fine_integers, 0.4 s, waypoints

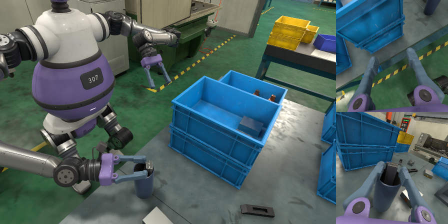R 665 -212 144, 72 69 -4, 70 -72 0, 37. L 463 139 206, 67 -22 -71, -31 -95 0, 70. Camera 917 -476 669, -42 65 -64, 81 59 6
66454,-21155,14443,-18119,-7312,-17387,3701,46291,13890,20566,27620,-4380,11424,7005

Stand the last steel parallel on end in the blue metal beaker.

66052,-21453,15737,-17942,-7298,-17479,4202,46304,13884,20550,27634,-4391,11371,7004
